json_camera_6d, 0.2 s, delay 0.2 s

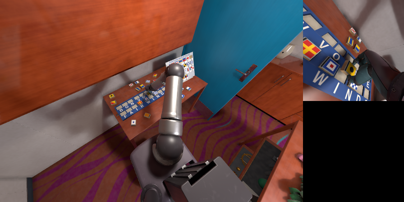R -25 -91 1093, 18 45 88, -64 -63 45, 24, tips 16 18 124, 15 70 125, 7 45 62, -10 43 56, -22 42 51. Base. Camera 900, 0 -59 -81
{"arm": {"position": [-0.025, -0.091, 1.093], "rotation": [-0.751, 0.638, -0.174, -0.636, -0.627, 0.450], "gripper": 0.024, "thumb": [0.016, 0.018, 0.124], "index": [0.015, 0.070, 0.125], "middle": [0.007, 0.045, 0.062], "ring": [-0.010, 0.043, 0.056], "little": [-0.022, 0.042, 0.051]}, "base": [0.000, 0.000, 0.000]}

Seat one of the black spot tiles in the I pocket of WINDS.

{"arm": {"position": [-0.005, -0.072, 1.105], "rotation": [-0.769, 0.616, -0.174, -0.616, -0.639, 0.461], "gripper": 0.009, "thumb": [0.016, 0.031, 0.122], "index": [0.016, 0.058, 0.122], "middle": [0.007, 0.045, 0.062], "ring": [-0.010, 0.043, 0.056], "little": [-0.021, 0.042, 0.051]}, "base": [0.000, 0.000, 0.000]}
